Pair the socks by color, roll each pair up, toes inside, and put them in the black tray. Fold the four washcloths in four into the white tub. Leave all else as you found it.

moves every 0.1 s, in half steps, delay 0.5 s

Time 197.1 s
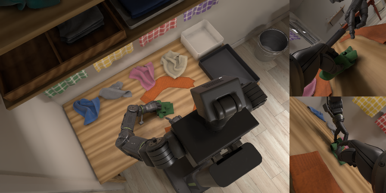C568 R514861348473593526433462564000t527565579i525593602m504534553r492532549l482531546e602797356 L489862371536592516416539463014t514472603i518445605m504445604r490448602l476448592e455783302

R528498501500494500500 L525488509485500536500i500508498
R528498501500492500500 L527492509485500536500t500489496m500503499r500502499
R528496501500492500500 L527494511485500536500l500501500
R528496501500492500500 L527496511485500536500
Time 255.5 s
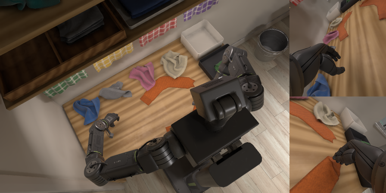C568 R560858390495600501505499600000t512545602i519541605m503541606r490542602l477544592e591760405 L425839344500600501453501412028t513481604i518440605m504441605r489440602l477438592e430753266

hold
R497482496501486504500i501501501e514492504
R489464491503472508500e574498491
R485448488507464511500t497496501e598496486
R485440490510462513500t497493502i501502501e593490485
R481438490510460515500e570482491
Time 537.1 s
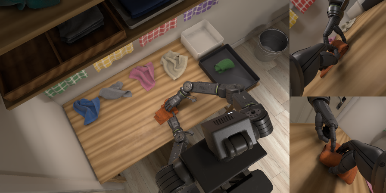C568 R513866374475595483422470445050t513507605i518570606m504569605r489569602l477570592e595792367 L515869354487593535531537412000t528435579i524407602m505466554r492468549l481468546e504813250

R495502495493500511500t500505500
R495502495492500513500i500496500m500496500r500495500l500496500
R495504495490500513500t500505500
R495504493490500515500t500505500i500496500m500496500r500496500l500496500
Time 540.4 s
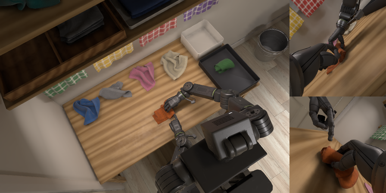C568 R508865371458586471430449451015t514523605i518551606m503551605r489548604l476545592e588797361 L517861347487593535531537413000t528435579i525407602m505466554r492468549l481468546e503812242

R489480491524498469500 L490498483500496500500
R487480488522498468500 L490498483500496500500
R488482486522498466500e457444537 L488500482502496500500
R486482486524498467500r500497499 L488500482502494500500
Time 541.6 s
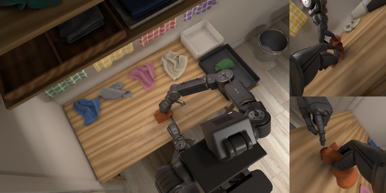C568 R504856367512599512422517440013t514523605i518550605m503549605r489546603l476545592e582775379 L513861341486593535536537414000t528435579i525407602m505466554r492468549l481468546e503811237

R484508486524498469500t500518495 L494498487500496500500
R486512486526498469500 L495498489
R487514488524498469500l500499500
R489514489522498470500i499490497m500496499r500497499e440524434 L499500496
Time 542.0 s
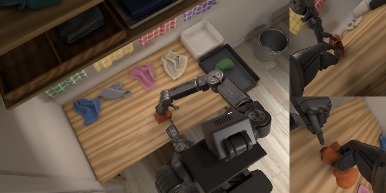C568 R501856365531591526428541443013t514523605i518550605m503549605r489546603l476545592e569771377 L512861338485593534538537415000t528435579i525407602m505466554r492468549l481468546e503810234

R493512491519498474500e453528438
R497512494515498480500t500518494e466524445
R500508496510498487500t500519494r501497499l501499500e476518463
R500504496
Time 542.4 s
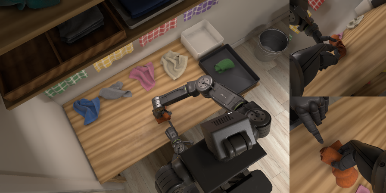C568 R499858363547579539439561450013t514524605i518550605m503549605r489546603l476545592e556771370 L510860336484593534540537416000t528435579i525407602m505466554r492468549l481468546e503809232

Ri500489496
R502498498502500500500r500497499
hold
Ri499490497m500496499
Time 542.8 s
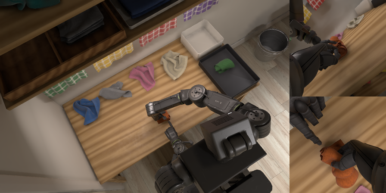C568 R498859363558566548449575457012t514524605i517549606m503548605r489545603l476544592e547775359 L510861336484593534540537416000t528435579i525407602m505466554r492468549l481468546e503809232

hold
hold
Rt500520494i500489496r501497499l500499500
Rm501496498 L504498499
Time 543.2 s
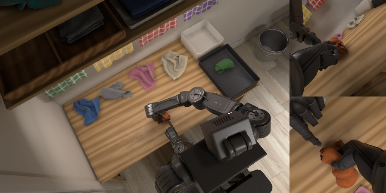C568 R498860362559565549451576458012t514523605i518549606m503548605r489545603l477544592e545776357 L510861336484593534540537416000t528435579i525407602m505466554r492468549l481468546e503809232

hold
Rr500496499
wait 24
R504482499
R506460501498500502500e523492529
R511436505498502504500
R517420508495502505500e541464561
R525414511495502505500e536442567
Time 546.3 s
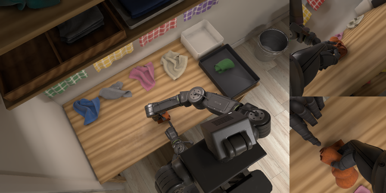C568 R498860362559565549450576459012t514523605i519548606m504547605r488544603l477543592e546776357 L510860336484593534540537416000t528435579i525407602m505466554r492468549l481468546e503809232

R531416512495502505500e532422566
R537420513495504505500e533412562
R540424515493504507500e535406559
R550426520491506507500e549408557
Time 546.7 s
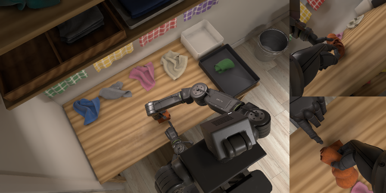C568 R499853363558566548449575458012t514523605i519548606m504547605r488544603l477543592e549774361 L510860336484593534540537416000t528435579i525407602m505466554r492468549l481468546e503809232

R559428526491506509500e564428552
R567432530491506509500e589450549
R572438533493506509500e598466542
R574452535493506507500e599474534
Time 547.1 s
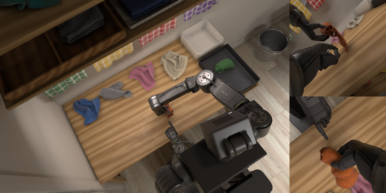C568 R503838365555570546445571456012t514523605i519548606m504547605r488544603l477543592e555762373 L510860336484593534540537416000t528435579i525407602m505466554r492468549l481468546e503809232

R574466535493506507500e594480526
R574480533e588482519
R574488533498504504500
R574494533498504502500
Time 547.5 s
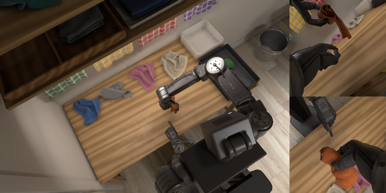C568 R513826370552575540440566454012t514523605i519548606m504547605r488544603l477543592e566749383 L510860336484593534540537416000t528435579i525407602m505466554r492468549l481468546e503809232

R576496534498506500500
R578496534
R580496534500506500500
R582496536
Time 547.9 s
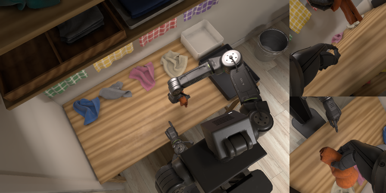C568 R524821375550579536436562454012t514523605i519549606m504547605r488544603l477543592e583745389 L510860336484593534540537416000t528435579i525407602m505466554r492468549l481468546e503809232

R582498536500504502500e582490488
R584498537500504500500e583490484
R584496537500506500500e577488481
R584496535e577488477
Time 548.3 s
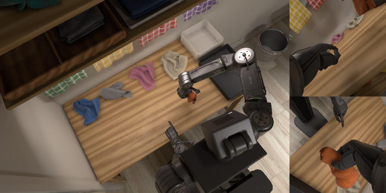C568 R539820383550580534434560455012t514523605i519549606m504547605r488544603l477543592e597744390 L510860336484593534540537416000t528435579i525407602m505466554r492468549l481468546e503809232

R584496535498504502500r501495498
R584498535498504502500
R582498536500504500500
R582498536500504500500r501496498
